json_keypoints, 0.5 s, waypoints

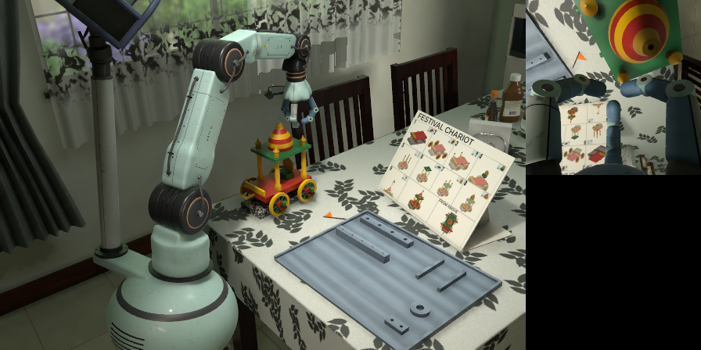R 507 -11 281, 0 -2 -100, 94 33 -1, 20, tips 0 -18 133, 15 9 133, -15 9 133. Base. Camera -853 -871 961, 71 53 -47, 57 -82 -6
{"arm": {"points": [507.5, -9.1, 400.9, 488.5, -17.6, 281.0, 526.1, -4.5, 280.7], "thumb": [0.0, -18.2, 132.7], "index": [15.2, 9.0, 132.7], "middle": [-15.3, 9.1, 132.5]}, "base": [0.0, 0.0, 0.000]}

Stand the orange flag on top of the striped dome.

{"arm": {"points": [494.1, -116.3, 273.6, 474.3, -123.6, 153.8, 512.5, -111.1, 153.5], "thumb": [0.0, -18.5, 132.2], "index": [15.4, 9.2, 132.8], "middle": [-15.5, 9.3, 132.7]}}
